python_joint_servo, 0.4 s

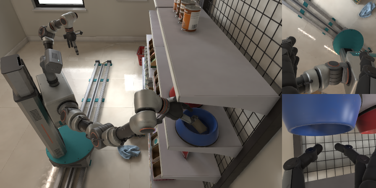R joints -37 112 112 39 -117 90 67, 488 -796 1096, 83 -25 -50, 29 96 0, 24, tips 0 -23 144, 23 101 131, 0 19 145, -23 100 131. L joints 164 56 -116 106 -41 115 -38, 290 300 949, 0 0 -100, 0 -100 0, 126, tips 0 76 145, 23 -74 147, 0 -74 147, -23 -74 147. Torso joints 285. Base. Camera 52 -1088 1633, 40 63 -67, 85 -53 1
right.servo_j([-0.651, 1.953, 1.954, 0.679, -2.035, 1.576, 1.171])
right.gripper.move(0.024)
right.move_thumb(0.000, -0.023, 0.144)
right.move_index(0.023, 0.101, 0.131)
right.move_middle(0.000, 0.019, 0.145)
right.move_ring(-0.023, 0.100, 0.131)
left.servo_j([2.864, 0.981, -2.023, 1.854, -0.718, 2.009, -0.663])
left.gripper.move(0.126)
left.move_thumb(0.000, 0.076, 0.145)
left.move_index(0.023, -0.074, 0.147)
left.move_middle(0.000, -0.074, 0.147)
left.move_ring(-0.023, -0.074, 0.147)
torso.move(0.285)
base.move(0.000, 0.000, 0.000)

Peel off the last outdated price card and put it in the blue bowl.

right.servo_j([-0.630, 1.790, 2.005, 1.071, -1.971, 1.783, 1.369])
right.gripper.move(0.029)
right.move_thumb(0.000, -0.024, 0.145)
right.move_index(0.023, 0.103, 0.129)
right.move_middle(0.000, 0.023, 0.147)
right.move_ring(-0.023, 0.103, 0.129)
